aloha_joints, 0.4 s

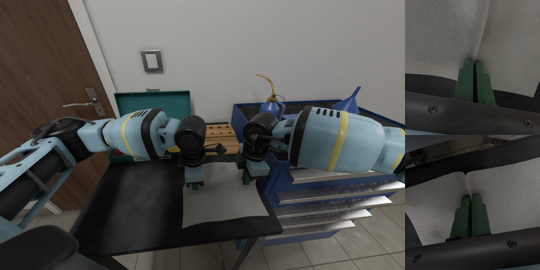R joints 132 10 -106 83 -77 78 -46, 533 -11 23, 0 0 -100, -90 -43 0, 2. L joints 115 39 -84 115 88 -94 11, 455 145 22, 0 -1 -100, -90 -43 1, 2. Torso joints 359. Base. Head 20 36. Camera 213 30 417, 76 28 -58, 34 -94 0
[2.015, 0.674, -1.466, 2.000, 1.533, -1.635, 0.198, 0.02, 2.306, 0.179, -1.853, 1.448, -1.339, 1.358, -0.800, 0.02, 0.359, 0.000, 0.000, 0.000, 0.351, 0.620]

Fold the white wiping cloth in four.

[2.058, 0.670, -1.426, 1.987, 1.593, -1.683, 0.193, 0.03, 2.346, 0.181, -1.819, 1.434, -1.305, 1.409, -0.813, 0.03, 0.359, 0.000, 0.000, 0.000, 0.352, 0.620]
